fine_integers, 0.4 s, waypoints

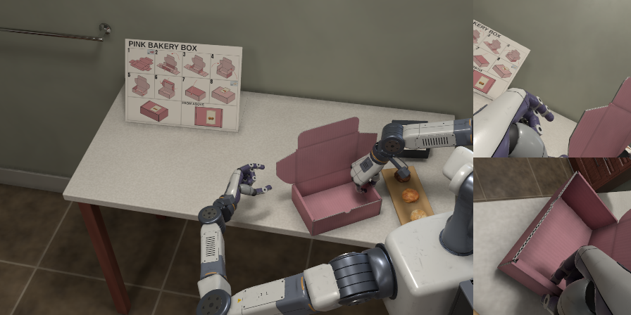R 545 -27 42, 16 -24 -96, -6 97 -25, 0, tips 15 38 123, 17 56 122, 7 46 61, -10 42 56, -22 42 51. L 587 294 145, 16 -96 -25, -94 -7 -34, 34, tips 15 -13 124, 15 -80 126, 6 -44 74, -10 -40 66, -21 -39 59. Camera -640 586 1540, 69 -12 -72, -22 -97 -5
54520,-2745,4184,-1228,29633,-3733,0,1533,3791,12331,1698,5557,12225,668,4580,6058,-985,4249,5602,-2188,4190,5118,58704,29386,14506,13226,-16142,14058,3419,1472,-1279,12416,1489,-8044,12560,575,-4353,7376,-969,-4026,6632,-2145,-3897,5938

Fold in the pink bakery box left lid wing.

54532,-2885,3288,-1259,29635,-3839,0,2067,7782,9923,2248,2622,10415,661,4478,6321,-1010,4296,5572,-2152,4193,5126,58669,26211,14143,13236,-16132,14041,3513,1470,-1286,12417,1486,-8030,12559,670,-4394,7346,-973,-4034,6573,-2160,-3904,5946
